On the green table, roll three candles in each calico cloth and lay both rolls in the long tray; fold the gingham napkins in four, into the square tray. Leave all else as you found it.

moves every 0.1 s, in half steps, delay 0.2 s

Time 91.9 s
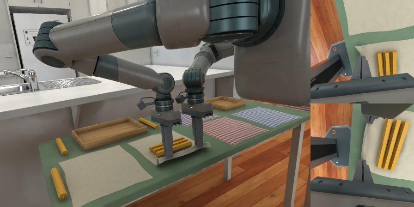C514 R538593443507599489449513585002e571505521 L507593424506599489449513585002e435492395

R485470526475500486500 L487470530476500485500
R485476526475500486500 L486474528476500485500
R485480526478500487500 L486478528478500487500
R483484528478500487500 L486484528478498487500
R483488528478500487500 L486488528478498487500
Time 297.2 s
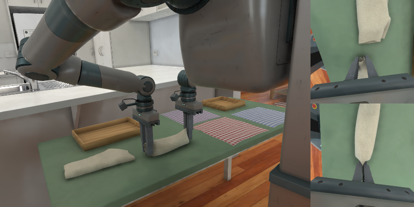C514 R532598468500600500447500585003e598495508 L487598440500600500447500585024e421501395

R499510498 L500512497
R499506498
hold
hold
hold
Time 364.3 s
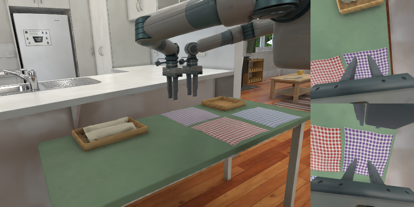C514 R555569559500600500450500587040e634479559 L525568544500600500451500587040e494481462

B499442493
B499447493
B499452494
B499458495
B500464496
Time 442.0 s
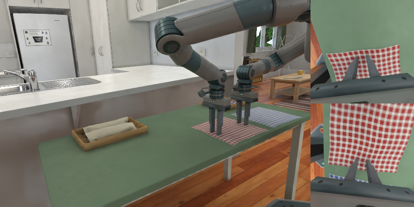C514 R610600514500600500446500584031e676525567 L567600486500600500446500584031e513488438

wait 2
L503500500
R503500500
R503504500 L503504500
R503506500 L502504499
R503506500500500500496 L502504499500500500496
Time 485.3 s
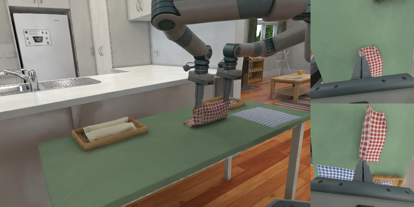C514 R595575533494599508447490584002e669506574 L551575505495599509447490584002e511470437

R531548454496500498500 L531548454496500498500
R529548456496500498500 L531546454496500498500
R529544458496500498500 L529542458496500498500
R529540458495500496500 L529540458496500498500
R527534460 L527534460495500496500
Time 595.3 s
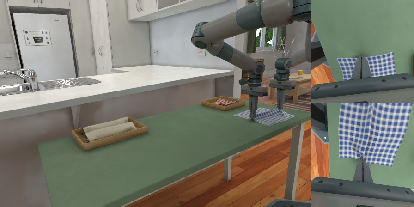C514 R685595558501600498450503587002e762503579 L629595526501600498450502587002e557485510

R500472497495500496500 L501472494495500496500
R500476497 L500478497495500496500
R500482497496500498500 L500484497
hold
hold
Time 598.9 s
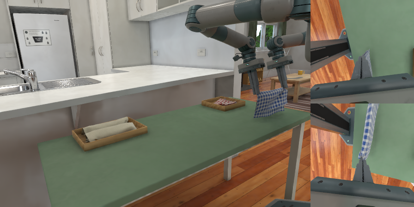C514 R687563554516595473453531583002e759489584 L631563523515595473453531583002e550467506

hold
hold
hold
hold
hold
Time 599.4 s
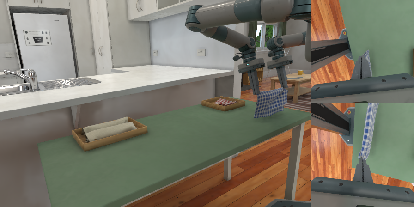C514 R687563554516595473453531583002e759489584 L631563523515595473453531583002e550467506

hold
R497502502 L497504502
R495506506 L495508506499500498500
R489514516497500500500 L489516516
R485520524 L486522521498500497500
R483524528496500498500 L483526528498500497500
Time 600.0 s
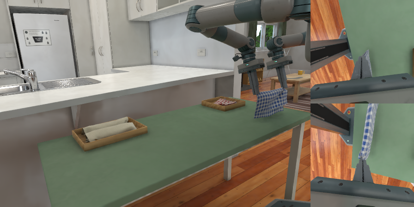C514 R686564555516595473453531583002e758489584 L630564523515595472453532582002e550469506

R483524530496500498500 L482526529498500497500
R483522530496500498500 L480524530498500497500e504522502
R483520530496500498500e473504510 L480522530496500498500e508520501
R480520530496500498500 L481520532496500498500e509522506
R480520533495500496500 L481520532495500496500e509522506
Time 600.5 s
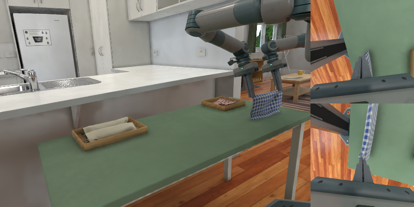C514 R683569561517594470454535582002e754491585 L627569530517594470454534582002e550473506

R480520533 L481520532e513526508
R481520532496500498500 L480522530496500498500e513528508
R482522529496500498500 L482522529496500498500e512526506
R483524528496500498500 L483524528496500498500
R482524526496500498500 L483524528
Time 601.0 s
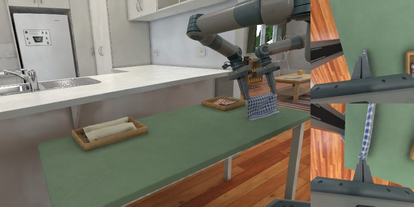C514 R679574568519592466454539580002e748493587 L623574537519592467454539580002e552478507

R485526526 L485526526498500497500
R485528524499500498500 L485528524
R485528524499500498500 L485528524496500498500
R485528524498500497500 L485528524
R485528524 L485530524
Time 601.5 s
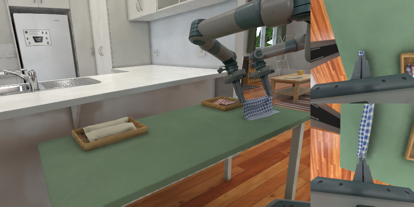C514 R675580574520591463455542579002e743496588 L620579543521591464455541579002e555484508

R485528524499500498500 L485528524499500498500
R484526522 L486528521
R484526522500500500500 L486526521499500498500
R487526522499500498500 L486526521
R487526522 L487528522
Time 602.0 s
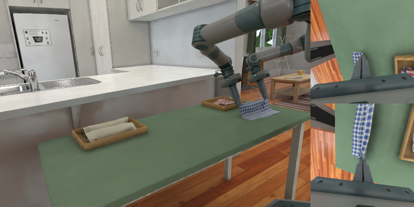C514 R673585579521590462456544578002e738499588 L617585547522590462456544578002e558488509

R487528522 L487528522e529520516
R484526522500500500500 L485528524500500500500
R484526522 L484526522
R486524521500500500500 L486524521
R487522520 L486522518500500500500
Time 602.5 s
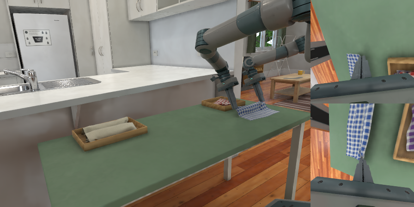C514 R670592584522589461456545578002e731503588 L614592553522590461456544578002e563494512

R489518518 L490518517
R492514516 L491514514
R491512512 L492512513
R493508510 L493510510500500500500
R493506508 L493506508
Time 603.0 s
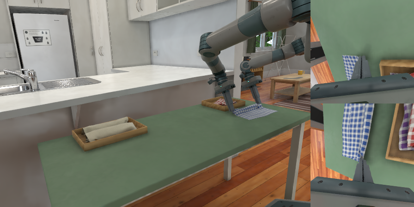C514 R667596589522589460456545577002e727505587 L611596557522589461456545578002e568497513

R495502506 L495502506
L497500502
hold
R499498498
hold
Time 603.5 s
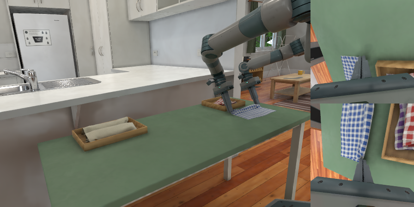C514 R666597591522589461456545578002e725506587 L610598559522589461456545578002e569499513

hold
R500498497500500500508 L499498498500500500510
R500498497499500498518 L499496498499500498518
R499496498
R499494498 L498494497
R498490501 L496490498
R497484502503500500503 L496484501501500502503
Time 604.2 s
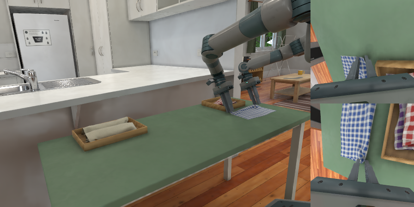C514 R666598591522589460456546577020e724506587 L610597559523589461456546578020e570499513

R496476505504500502500 L494476505502500503500
R495470506505500504500 L495470506505500504500
R495466506507500502500e505476506 L495466506505500504500
R496466505508500504503 L497466502508500504503
R500468500509500506500 L499468498509500506500
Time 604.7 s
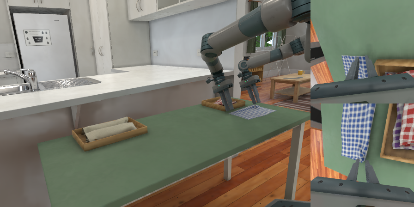C514 R665594592522590462456544578023e726503588 L609594560522590462456544578023e568495513

R504470492510500507503 L501470492512500506500
R507470482513500508500 L507472482513500508500e468460491
R512472476517500510500 L512474476516500508504
R514478469518500511500 L514478469518500511500
R518484467520500510500 L518482467520500510500
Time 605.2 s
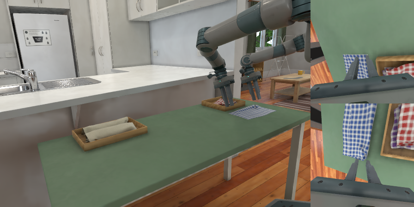C514 R666588591518593469454535581029e733498589 L610588560517593469454536581030e561487512

R520494463522500513500 L520492463522500513500
R521502457525500514503 L523500460525500514500
R523508453526500515500 L527510455528500514500
R521512452528500517500 L528514454528500514500e494474499
R518512457524500515500 L525514456524500512500e504480505
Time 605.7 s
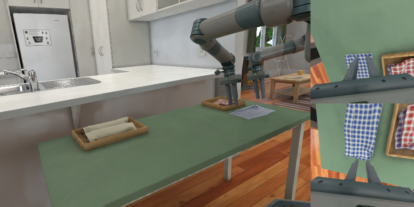C514 R670586584509598485451518586032e746497587 L613586553508598484451517586030e555479509

R514510465520500513500 L520510467520500510500
R508506477 L513506478
hold
hold
hold
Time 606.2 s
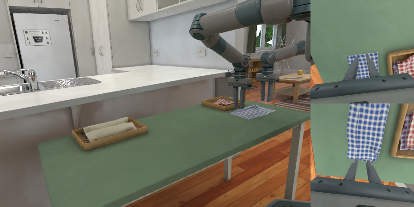C514 R673589578501600499451501587032e754498584 L618589547500600499451501587030e556476510

hold
R500502497 L502502493
R499508496 L506508491
R496518495 L509518486
R496524495 L512526483503500500500
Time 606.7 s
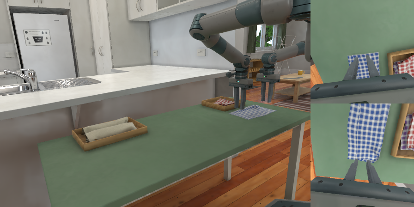C514 R673589577500600500451501587032e754499583 L618589546500600499451501587030e556477510

R496528495 L513530480
R498528497 L511528484
R498526497 L507526490
R500524497 L505524494
R500522497 L502522496
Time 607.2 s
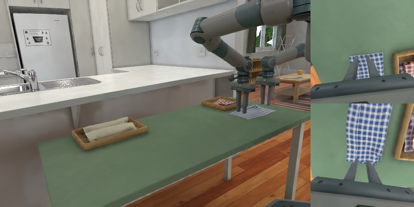C514 R672595577500600499451501587032e753502583 L620595543500600500451500587030e557481510

R500518497 L500520497
R499514498 L499516498
R499510498 L500512497
hold
hold
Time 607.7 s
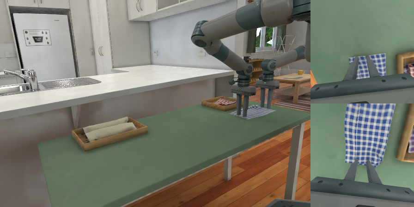C514 R672599577500600499451501587032e752504582 L621599543500600500451500587030e558484510

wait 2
R500500497 L499500498
hold
R500502497 L499502498
L500504497
R499500498501500502496 L500504497500500500497
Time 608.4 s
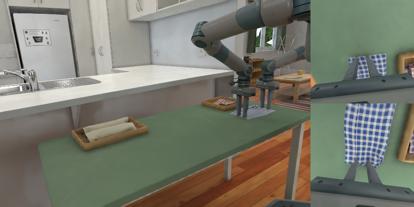C514 R672600577500600499451501587032e752504582 L621600543500600500451500587030e558485510

R499500498 L500504497
R500502497
hold
R499502498502500499494 L499502498500500500495
hold
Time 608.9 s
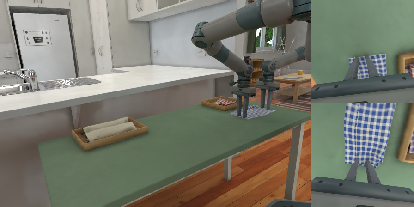C514 R672600577499600500451500587028e752504582 L621600543500600500451500587027e558485510

hold
hold
R499502498500500500495 L499504498500500500494
hold
L498502497
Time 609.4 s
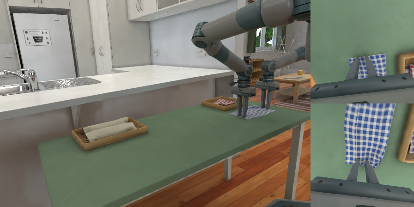C514 R672600577500600500451500587018e752504582 L621600543500600500451500587017e558485510

hold
R500500497500500500494 L498502497500500500495
hold
R502502499
hold
R500502500500500500496 L499502498501500502495
hold
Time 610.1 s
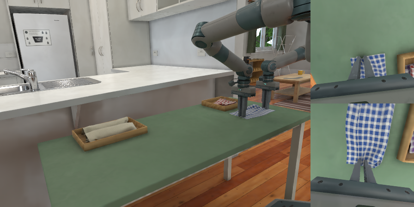C514 R672600577500600500451500587012e752504582 L621600543500600500451500587013e558485510

R499502498500500500503 L499502498500500500503
hold
R500502497502500499495 L499502498500500500495
hold
hold
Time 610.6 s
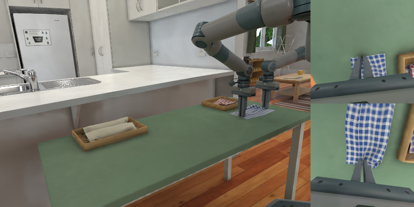C514 R672600577500600500451500587008e752504582 L621600543500600500451500587008e558485510

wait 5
R500500497
R500498497 L498498497
R500492497 L496494498
R500488497 L497490500500498500500
R502484499 L497484500
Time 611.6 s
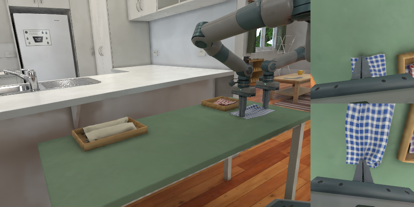C514 R672600577500600500451500587002e752504582 L621600543500600500451500587002e558485510

R502480499 L497480500
R502476499 L497478500
R499474498 L497476502
R498470501 L496470505
R498466501499500498500 L495466506
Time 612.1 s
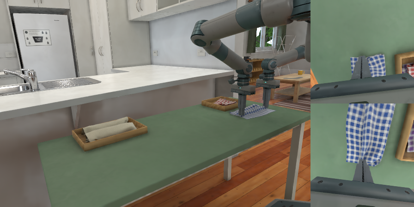C514 R673596577500600500451500587002e753503582 L620597543500600500450500587002e557483510

R500462503 L493462508
R500460503 L493462508
R498460504 L493462510
R496462505 L493462510
R495464506 L491464512
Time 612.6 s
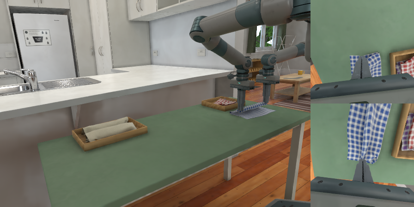C514 R672589578501600500451500587002e754499583 L619589545500600500450500587002e556478510

R495466506 L490466513
R493464510 L489466516
R491464514 L489464518e498472501
R489466516 L487466520
R490468517500500500500 L487466520
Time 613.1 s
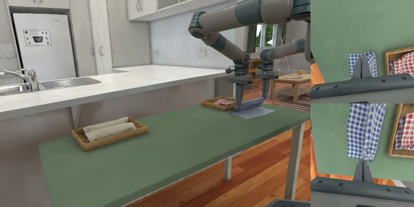C514 R671582580501600500451501587002e753496585 L617582549500600500450500587002e555473509

R489470516e489480508 L487470520
R489474516 L489474516
R491478512 L491480512
R493484508 L493486508
hold
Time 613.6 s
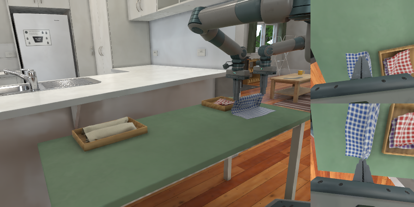C514 R669577583501600499451501587002e752493586 L615577553500600500450500587002e554469509

L498494501
hold
hold
hold
R498490501 L499490498
R498482501 L497482500
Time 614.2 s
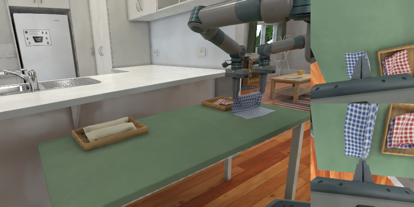C514 R669576584501600500451501587002e752492586 L614576554500600500450500587002e554468509

R498474504501500502500 L498476501
R497472502 L498474501
R498472504 L498474501
R497474502 L498474501
R498474504 L498474501
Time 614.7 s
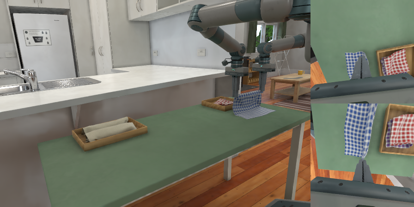C514 R668573585500600500451500587002e752491586 L614573554500600500450500587002e554466509

R497474502 L498474501
R498480501 L500480500498500501500
hold
hold
L499498498
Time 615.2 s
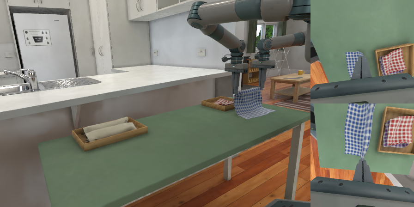C514 R668568586500600500451500587002e752489587 L614568555500600500450500587002e554463509

hold
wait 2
R502502493 L502504493499500498500
R504508489499500498500 L504508489
R508518481495500496500 L508518481496500495500
R511526474494500495500 L510524477494502495500
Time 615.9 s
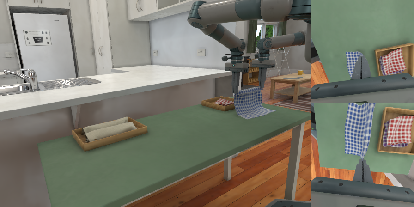C514 R668568586500600500451500587002e752489587 L614568555500600499450501587002e554463509

R514530472492500496500 L512530473494502495500
R514532469492500496500 L512532473494500495500
R514532472492500496500 L512532473494500495500e505528504
R514530475492500496500 L512530476491500494500e505526504
R512530476492500496500 L512530479492500496500
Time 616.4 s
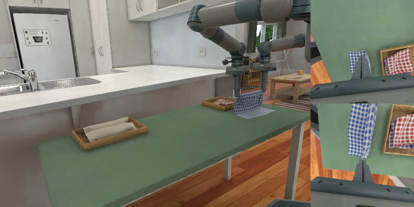C514 R671574581503600495451506587002e753492586 L617574551503600495451506587002e553469509

R510530477492500496500 L510530480492500496500
R510530477492500493500 L510532480494500495500
R510530480492500493500 L510532480494500495500
R510530480494500495500 L510532480492500496500
R510532480492500496500 L508530481491500494500
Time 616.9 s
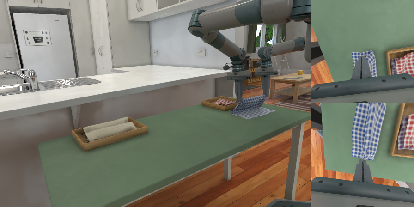C514 R673580577506599489451512586002e752496585 L619580547506599489451512587002e554474509

R510532480492500496500 L508530481491500494500
R508532481491500494500 L508532481491500494500
R508532481490500493500 L508534481491500494500
R507532482490500493500 L508532484491500494500
R506530485491500494500e484512499 L508530487491500494500
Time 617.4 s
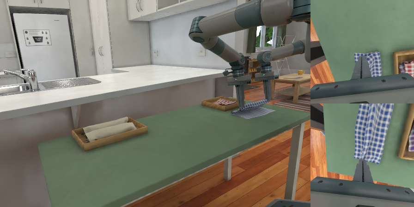C514 R675587574509598484452519585002e751499585 L621587544510598484452519586002e555480509

R504528489 L504528489
R502524493 L504526492496500498500
R501524494 L499524496
R499520498 L498520501
R497518500500500500500 L497518502
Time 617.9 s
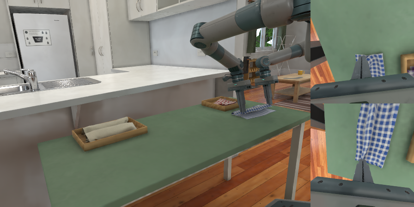C514 R676593571513597478452525584002e748501584 L622593541513597478453525584002e556486509

R497514500 L497514502
R497510500 L498510501
hold
L499502498
hold
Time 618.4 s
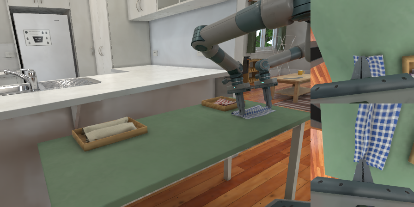C514 R676597572513597478452525584002e747503584 L622597542513597478453526584002e557489509

hold
hold
R498500501 L498500501
R496500505499500498500 L497500502
R496500508 L495500506
R494500509499500498510 L495500506500500500508e506500505
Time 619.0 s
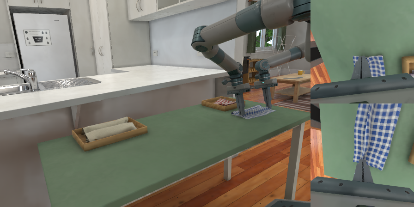C514 R676598572513597478452525584002e747504584 L621598542513597478453526584002e557490509

R496500505500500500508
hold
hold
R499496498500500500512 L499498498500500500513
L499496498
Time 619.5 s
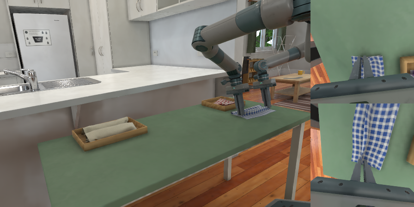C514 R675598574513597477452526584010e746504584 L621598544513597478453526584009e558489509

R499494498500500500504 L499494498500500500504
R499490498501500502500 L499490498503500500500
R499482498504500502503 L499482498504500502500
R498474501507500502500 L499474498507500502500
R498466501508500504500 L499466498508500504504
